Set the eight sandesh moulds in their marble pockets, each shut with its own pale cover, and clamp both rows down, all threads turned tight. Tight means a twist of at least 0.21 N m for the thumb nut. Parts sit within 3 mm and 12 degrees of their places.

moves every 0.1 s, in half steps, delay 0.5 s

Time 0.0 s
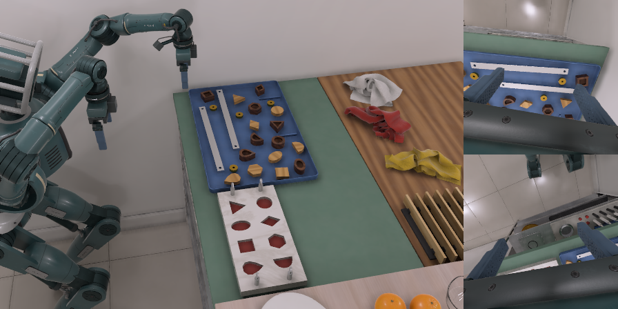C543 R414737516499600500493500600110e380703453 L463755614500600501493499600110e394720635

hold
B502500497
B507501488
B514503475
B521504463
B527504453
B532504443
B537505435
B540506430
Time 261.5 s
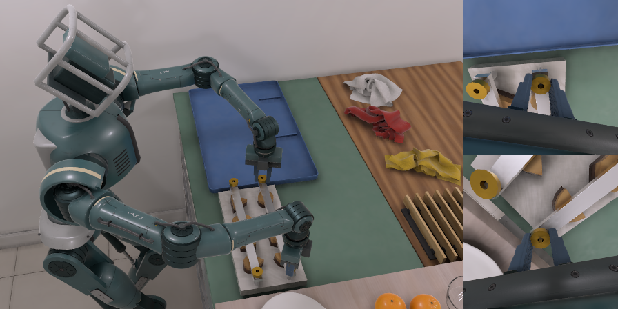C543 R545795445500600500547499588027e477729414 L529796529500600500594500467027e483731587

R502500500502612500500 L500500500500614500500
R502500500500612500500 L500500500500614500500
R502500500500614498500 L500500500500614500500
R502500500500614498500 L500500500500614500500
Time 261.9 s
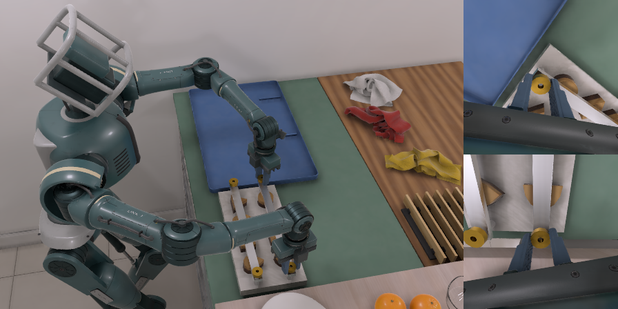C543 R545796445500600501597500523027e477727414 L529796529500600500537500407027e483732587

R502500500502612500500e501490504 L500500500500614502500
R502500500502612499500 L500500500500614502500
R502500500500614498500 L500500500500614500500
R502500500500614498500 L500500500500612500500
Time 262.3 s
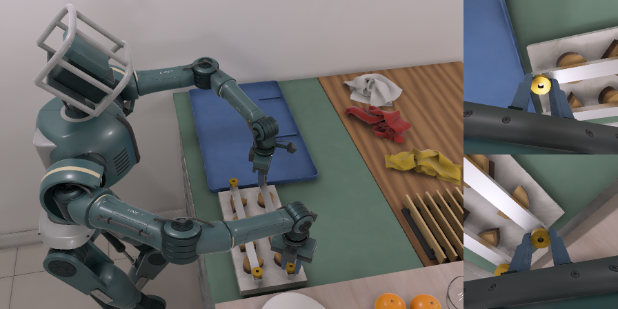C543 R545796445500600501582500443027e477726415 L529796529500600501456501410027e483731587

R502500500500612498500 L500500500500612500500
R502500499500612498500e501488504 L500500500500614502500
R502500499500612498500 L500500500500614502500
R502500499502614499500 L500500500500614500500
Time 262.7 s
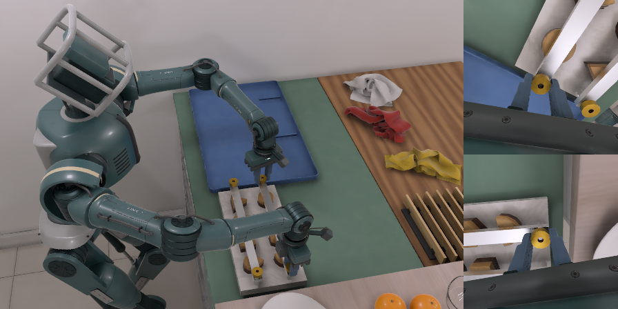C543 R545796445500600500512500401027e477724415 L529796529501600501403501475027e483732587

R502500499502614499500 L500500500500614500500
R502500499500612498500 L500500500500612502500
R502500499500614500500 L500500500500614502500e500498502
R502500499500612500500 L500500500500612500500
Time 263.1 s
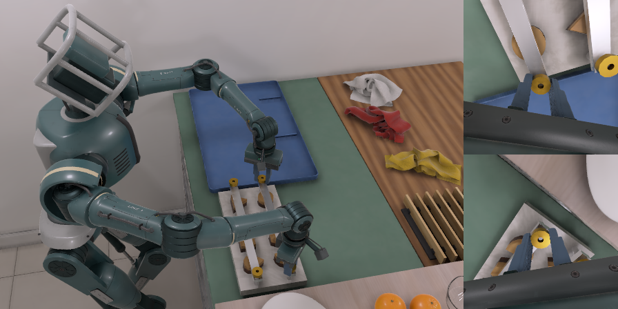C543 R545796445500600500435500424027e477723416 L529796529501600501417500555027e483733587

R502500499500612498500e499484506 L500500500500614500500
R500500498500614498500 L500500500500616500500
R500500498500588500500 L500500500500590500500
R500500498500542500500 L500500500500542500500
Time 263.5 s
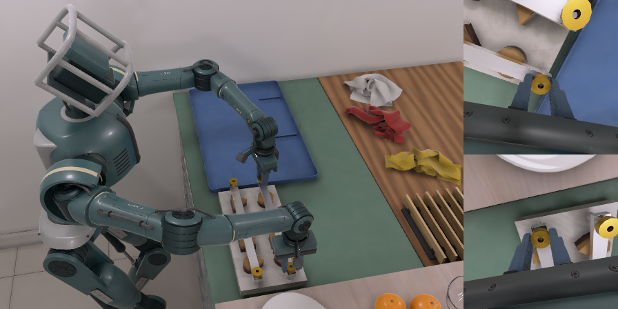C543 R545796445500600500400500499027e478721417 L529796529501600500486500599027e483733587

R500500500500512500500 L500500500500510500500
hold
hold
hold
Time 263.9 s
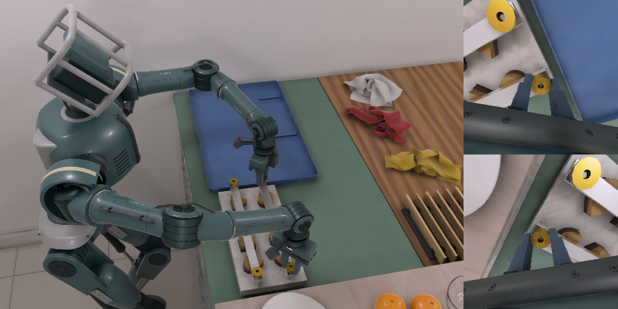C543 R545796445500600500428500569027e478719419 L529796529501600500560500580027e483734587

R500500498500498500510 L500500500500500500510
hold
R500500500
hold
R500500502500490500500 L500500500500490500500
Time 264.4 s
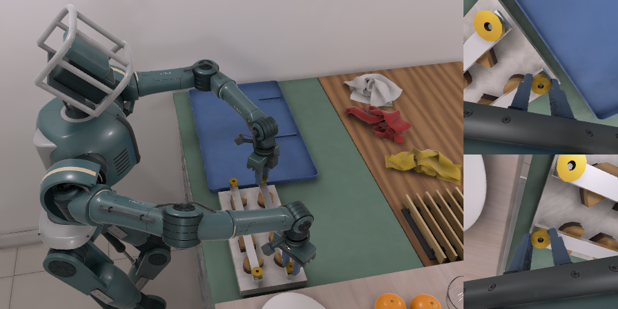C543 R545796445500600500431500573027e478719419 L529796529501600500563499577027e483734587

R500500500500450500500 L500500500500448500500
R500500500500408500500 L500500500500408500500
R500500498500390500500 L500500500500390500500e502494500
R500500500500386500500 L500500500500386500500
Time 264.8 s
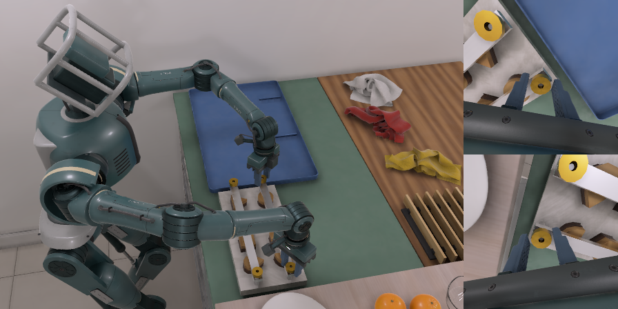C543 R545796445500600500431500572037e478719419 L529796529501600500563499577037e483734587

R500500500500386500500 L500500500500386500500
R498502500500386500500 L500500498498386501500
R500500498500388500500 L500500498498388501500
R500500500498386500500 L500500500500386500500
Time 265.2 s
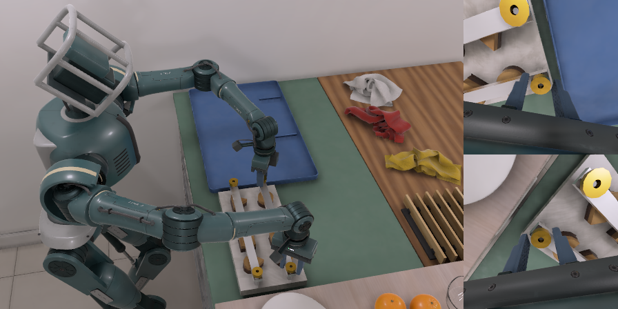C543 R545796445500600501403500524037e478720418 L529796529501600500512500599037e483733587

R500500500498386500500 L500500502500386500500
R500500500500386500500 L500500500500386500500
R500500500500386500500e500500500 L500500500500384500500e502492500
R500500498500386500500 L500500500500386500500
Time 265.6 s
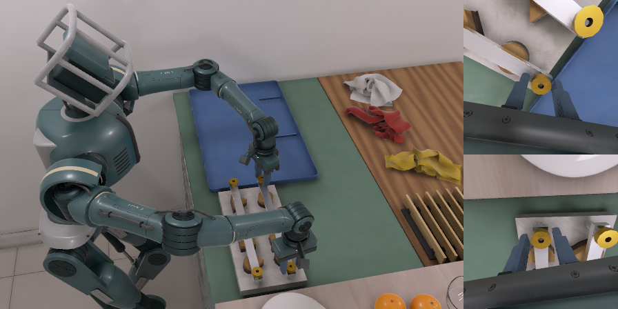C543 R545796445500600501417500443037e478723416 L529796529500600500434501575037e483733587

R500498500500386500500 L500498500500388500500
R500500500500386500500 L500498500500388500500
R500502500500388500500 L500500500500388500500
R500502500500388500500 L500500500500386500500
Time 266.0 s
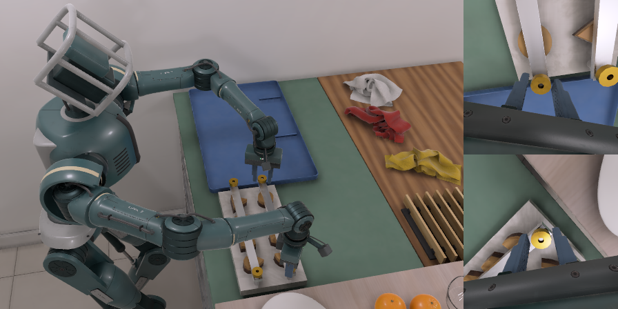C543 R545796445500600500488500401037e477724416 L529796529501600500400501499037e483733587

R500500500500386500500 L502500500500386500500
R500500500498386500500 L500500500500386500500
R500500500498388500500 L500500500500388500500
R500500500500386502500 L500500500500386500500
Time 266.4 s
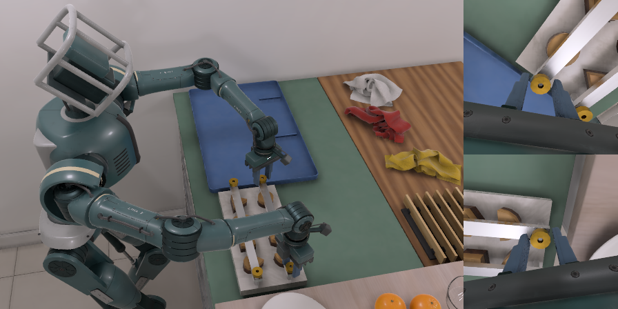C543 R545796445500600500566500425037e477726415 L529796529501600500434501425037e483732587

R500500500500386502500e500500502 L500500500500386500500e503492497
R500500500500386500500 L500500500500386500500
R500498500500386500500 L500500500500386500500
R500500500500386500500 L500500500500386500500
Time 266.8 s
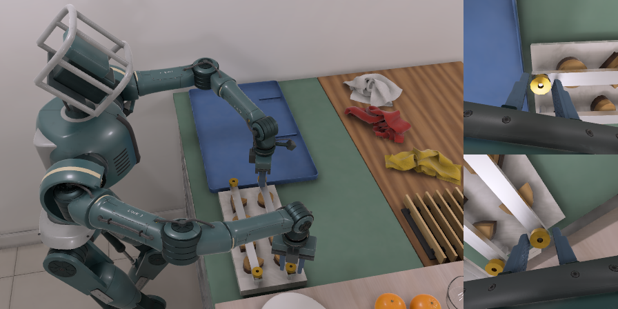C543 R545796445501600500600499500037e477727414 L529796529501600500512500401037e483732587

R500502500500388500500 L500500500498388500500
R500502500500396500500 L500500500498396500500
R500500500500438500500 L500500500500438500500
hold
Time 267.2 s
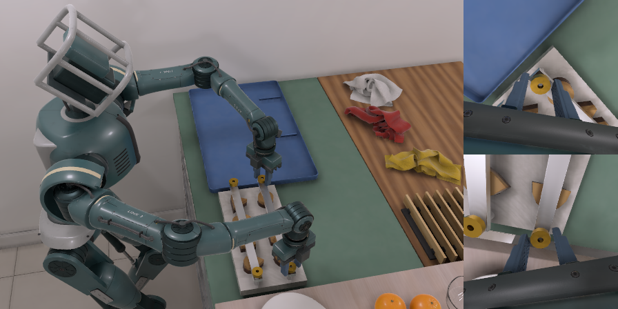C543 R545796445500600500566500575037e477728414 L529796529501600501583500444037e483731587

hold
R500500500498500500479 L500500500500500502479
hold
R500500500500500500500 L500500500500500500500
